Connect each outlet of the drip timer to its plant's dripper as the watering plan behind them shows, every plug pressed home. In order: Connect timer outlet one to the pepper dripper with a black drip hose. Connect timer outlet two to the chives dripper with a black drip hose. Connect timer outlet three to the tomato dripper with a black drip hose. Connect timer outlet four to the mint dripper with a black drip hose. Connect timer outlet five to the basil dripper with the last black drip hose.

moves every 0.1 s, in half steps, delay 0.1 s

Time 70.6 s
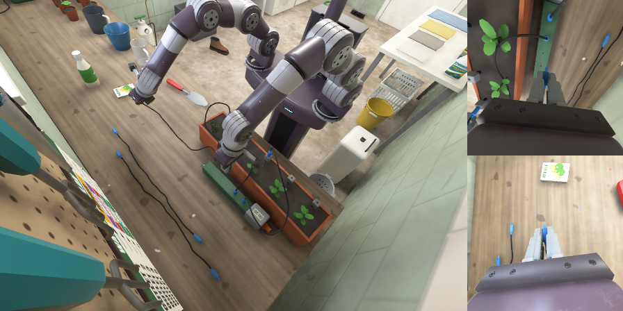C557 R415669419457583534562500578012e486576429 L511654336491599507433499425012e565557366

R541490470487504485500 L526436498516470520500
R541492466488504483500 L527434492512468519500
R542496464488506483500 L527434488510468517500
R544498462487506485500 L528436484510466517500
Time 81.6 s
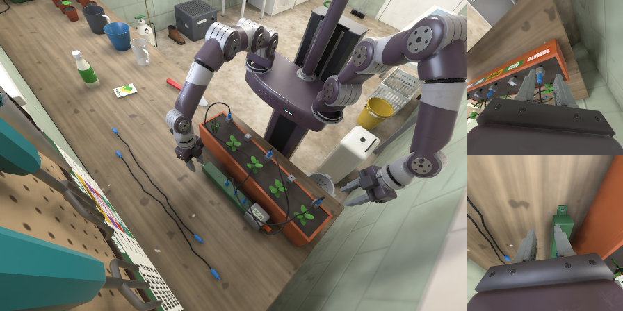C557 R478685352518597487558500582037e500587405 L606648309473596500500500400037e614549362

R470502515511494515500 L496490478496528474500
R470502515511494515500 L494490477496528474500
R470500515509494515504 L492490475494528475503
R470500517509492515500 L488490473492528477500
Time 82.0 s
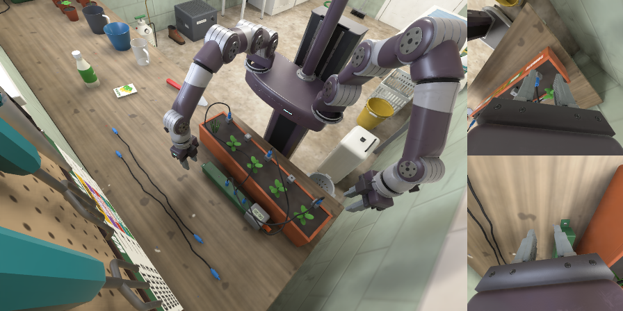C557 R472686355509599495554500584037e500588405 L605647304493600502479500402040e609550359

R470498517509492515500 L484490472492528477500
R468498517509494515500 L481490468490528477500
R468498519507494515500 L479492468490528477500
R470496519507494515500 L475490466488530479500
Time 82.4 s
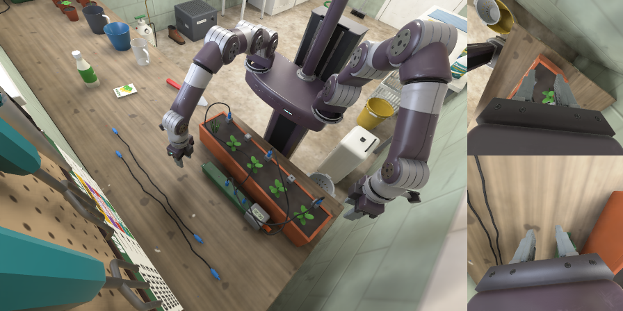C557 R465686358498600501550500587041e500589405 L601645297509599496459500409040e603551357

R470494519509494515503 L471490463488530479503
R470494521509494515500 L465490463486530481500
R470494523507494515500 L460490458486530483500
R468490525507496515500 L452490457485530485500
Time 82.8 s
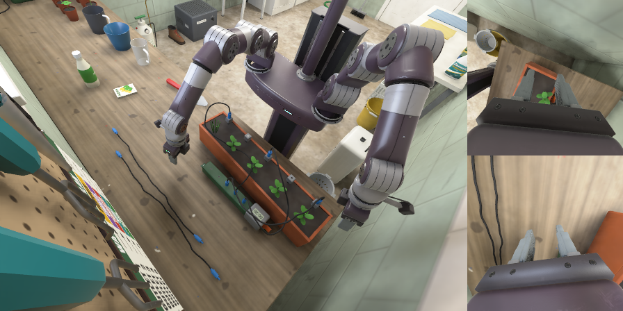C557 R459685362488599506546500589044e499588405 L595644288522596484440500420043e596554355

R468488525509496515500 L446488455483532484500
R468486525508494517500 L438488452483532486500
R465484527506494517500 L430490449483532488500
R463480527507494515500 L421490446485532489500
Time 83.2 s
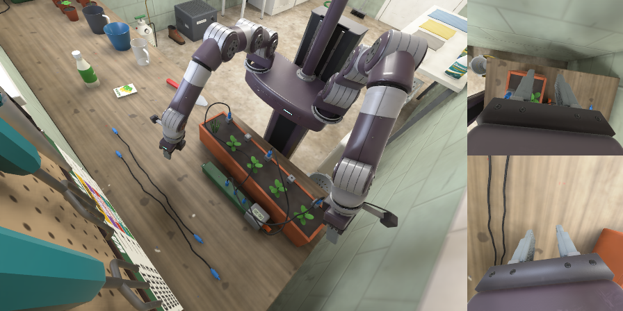C557 R452683367477597511542500591044e499586406 L582642278527591468423500436043e589557352

R463478529507496515500 L411490443485534491500
R462478525507496515500 L403488445485532493500
R460478520507494515500 L401488447484530495500
R455478512507494515500 L400488449484528495500
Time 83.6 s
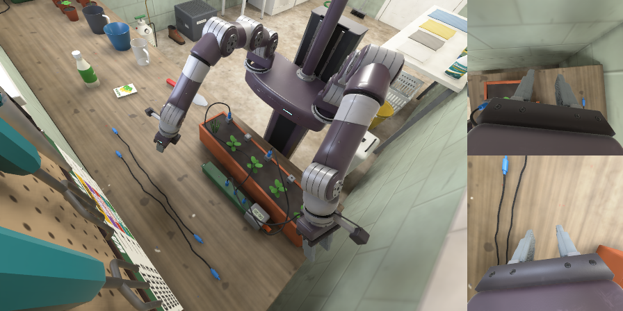C557 R443679372466593514539500592044e498584408 L563640265524585453411501455043e579565348

R449482505505494514500 L402486451484528497500
R450488493505494513500 L419484460484524497500
R457494486505492513500 L440486472486520497500
R475498492 L467492487490512499500
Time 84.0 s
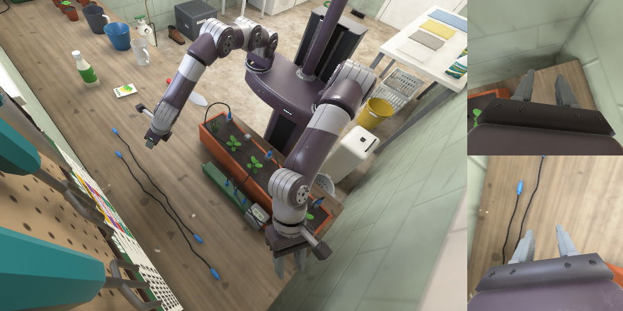C557 R433676371457589516534500594044e496588408 L544637256518579441404501472043e571573345

hold
L502496502
hold
hold
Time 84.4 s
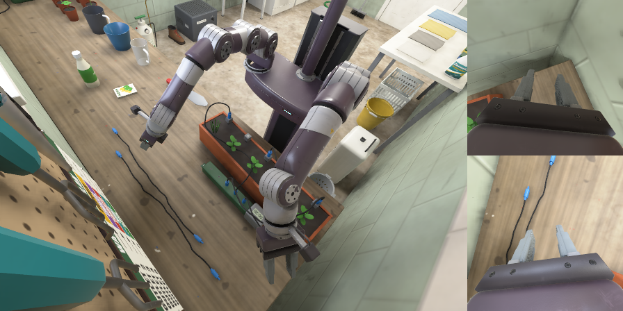C557 R431676371455588516533500594044e496589407 L542637254515577438403500476043e571573345

hold
R502500500 L502498500
L504498500
R502498500
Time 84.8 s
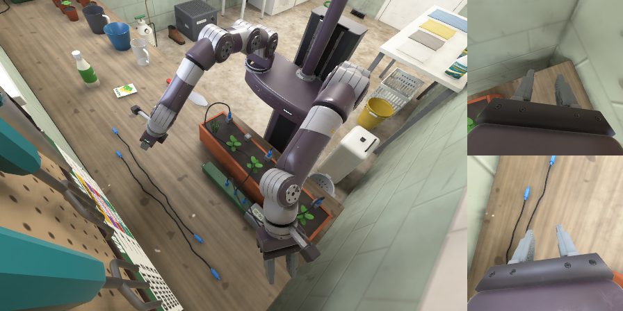C557 R431676370455588516533500594044e496589407 L542637254515577438403500476043e571574345

hold
hold
hold
R502504502 L502504504
R502516502e498518498 L502516504e496520496
